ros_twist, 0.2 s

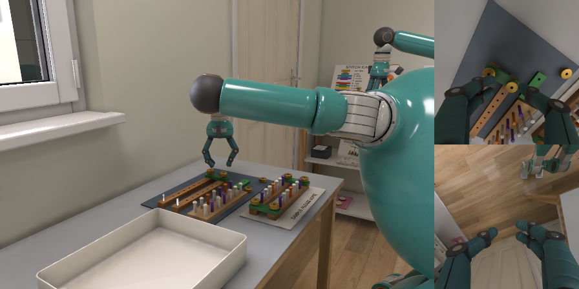R 347 -348 246, 0 0 -100, 0 100 0, 30, tips 0 -24 145, 12 23 147, -12 23 147. L 542 266 81, 0 1 -100, -67 -74 0, 39, tips 0 29 146, 12 -27 147, -12 -28 147. Base. Camera -333 922 445, 78 -57 -27, -60 -80 -2

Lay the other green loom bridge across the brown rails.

right_twist: {linear: {x: 0.000, y: 0.000, z: 0.000}, angular: {x: 0.00, y: 0.00, z: 0.00}}
right_gripper: {position: 0.030}
right_thumb: {thumb_x: 0.000, thumb_y: 0.000, thumb_z: 0.000}
right_index: {index_x: 0.000, index_y: 0.000, index_z: 0.000}
right_middle: {middle_x: 0.000, middle_y: 0.000, middle_z: 0.000}
left_twist: {linear: {x: -0.039, y: -0.024, z: -0.002}, angular: {x: 0.02, y: -0.04, z: 1.61}}
left_gripper: {position: 0.039}
left_thumb: {thumb_x: 0.000, thumb_y: 0.000, thumb_z: 0.000}
left_index: {index_x: 0.000, index_y: 0.000, index_z: 0.000}
left_middle: {middle_x: 0.000, middle_y: 0.000, middle_z: 0.000}
cmd_vel: {linear: {x: 0.000, y: 0.000}, angular: {z: 0.00}}
